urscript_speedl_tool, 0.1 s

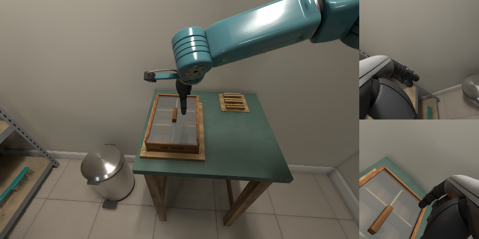R 15 323 401, 0 100 1, 7 -1 100, 52, tips 15 1 125, 15 92 126, 7 43 74. L -448 9 90, 0 100 0, 35 0 -94, 96, tips 15 12 123, 21 -106 124, 4 -106 125. Base. Head -20 46. Camera 480, 0 72 70, 100 0 0

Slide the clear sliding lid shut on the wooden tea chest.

speedl(in_tool([-0.125, -0.077, -0.076, 0.00, 0.00, 0.00]), a=5) # right
rq_move(116) # right
set_thumb([0.000, 0.000, 0.000]) # right
set_index([0.000, 0.000, 0.000]) # right
set_middle([0.000, 0.000, 0.000]) # right
speedl(in_tool([0.000, 0.000, 0.000, 0.00, 0.00, 0.00]), a=5) # left
rq_move(0) # left
set_thumb([0.000, 0.000, 0.000]) # left
set_index([0.000, 0.000, 0.000]) # left
set_middle([0.000, 0.000, 0.000]) # left
set_base([0.000, 0.000, 0.00])
set_head([0.00, 0.00])
